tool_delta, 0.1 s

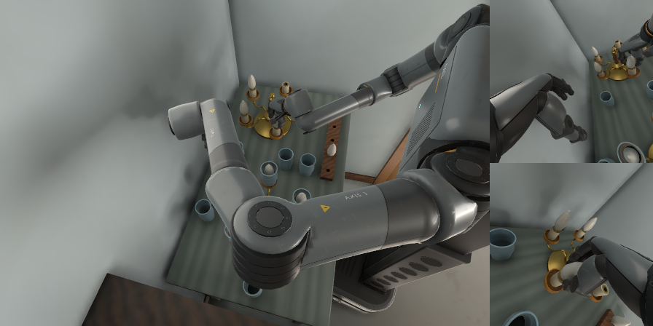R 52 845 688, 0 100 0, -42 0 91, 26, tips 15 25 123, 25 68 125, 6 66 123, -14 43 57. L -169 654 496, 0 100 0, 19 0 -98, 76, tips 16 0 124, 28 -93 125, 6 -93 125, -13 -40 67. Base. Camera 1018, -7 86 51, 100 8 0

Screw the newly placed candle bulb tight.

R501500498499499521485t505512497i499493499m500497499r500500500 L500500500500500500499t500500500i500500500m500501500r500500500 B500500500
